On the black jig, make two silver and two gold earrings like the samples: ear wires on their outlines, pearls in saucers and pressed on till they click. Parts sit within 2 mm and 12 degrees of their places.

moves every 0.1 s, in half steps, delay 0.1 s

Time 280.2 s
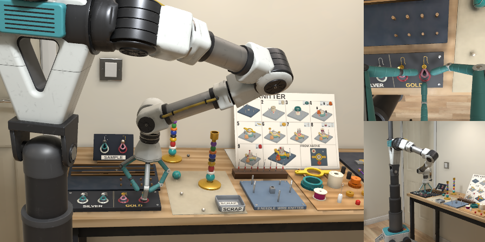C519 R484675561495600502590505457036t500475667i521512668m479512668e562560530

R491488566497592502500
R489494572497602502500
R489496574498606504500
R489496574498608504500
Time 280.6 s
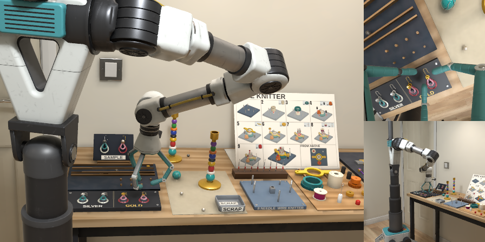C519 R483673572495600503560505420040t500474668i523513668m477513667e560560533

R490498576496608505500
R490498576496608505500
R490498576496608505500
R489496574496608505500
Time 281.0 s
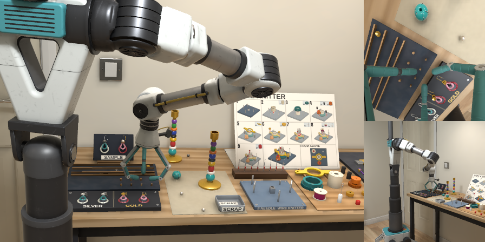C519 R481673585494600504498503400040t500474668i523513668m477513667e556565537

R490496576496608505500
R489496574496608505500e474520523
R490496576497608507500
R489498574497608507500
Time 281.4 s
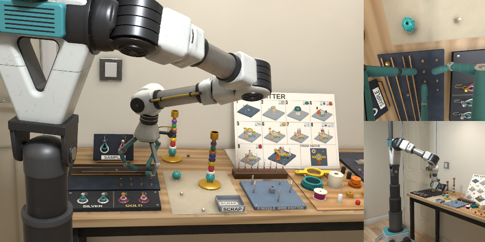C519 R480673596494600504449501414040t500474668i523513668m477513667e553568539

R490498576497608507500
R489498574495608508500
R490496576495608508500
R490496576494608506500
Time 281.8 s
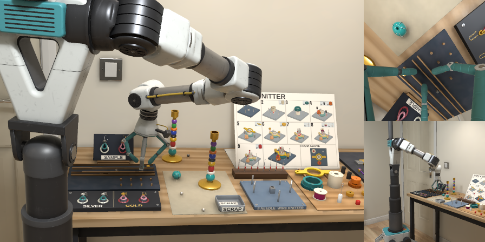C519 R478673608493600506410496457040t500474668i523513668m477513667e547572543

R490496573494604506500e461522528
R490498569495600508500e462522525
R491502559497586507500e466520521
R492508545499566505500e472518515
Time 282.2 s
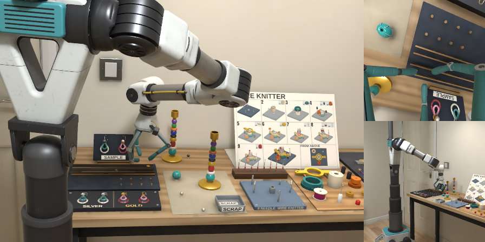C519 R477673620493600506401492512040t500474668i523513668m477513667e541576547

R493512527499542503500
R497508514
R498504504500510500500
hold
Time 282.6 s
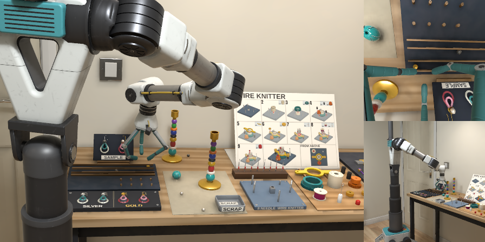C519 R476675625493599507407490534040t500474668i523513668m477513667e537579550

R499498498
hold
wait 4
R498512501
R498528501
